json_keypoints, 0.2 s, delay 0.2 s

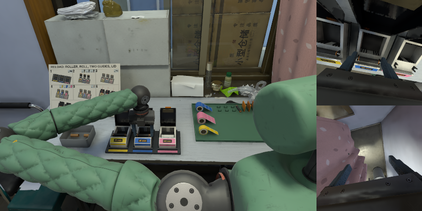R 755 -519 278, 0 0 -100, 0 -100 0, 110. L 535 408 62, 0 0 -100, 0 -100 0, 69. Base. Camera -219 263 726, 83 8 -56, 6 -100 -4
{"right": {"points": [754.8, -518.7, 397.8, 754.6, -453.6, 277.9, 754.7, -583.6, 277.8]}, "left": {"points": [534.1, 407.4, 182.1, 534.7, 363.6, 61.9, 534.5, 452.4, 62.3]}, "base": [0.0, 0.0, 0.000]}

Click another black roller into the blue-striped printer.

{"right": {"points": [755.0, -518.6, 397.5, 754.8, -453.6, 277.6, 754.9, -583.6, 277.5]}, "left": {"points": [535.3, 407.7, 180.6, 535.8, 357.3, 60.4, 535.6, 459.1, 60.8]}}
